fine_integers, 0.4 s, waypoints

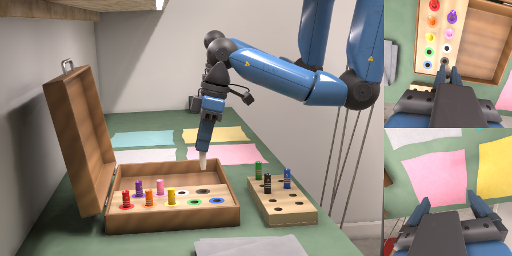R 398 -340 161, 0 0 -100, 1 -100 0, 94. L 494 155 159, 25 0 -97, 0 -100 0, 16. Base. Camera 583 1243 449, -6 -97 -22, -100 7 -4
39810,-34027,16066,31397,107,42,9400,49441,15540,15920,31160,8,3998,1569,0,0,0

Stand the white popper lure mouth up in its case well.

39801,-34020,16066,31398,108,39,9400,54048,16574,13328,31164,23,4082,1194,-10,3,2
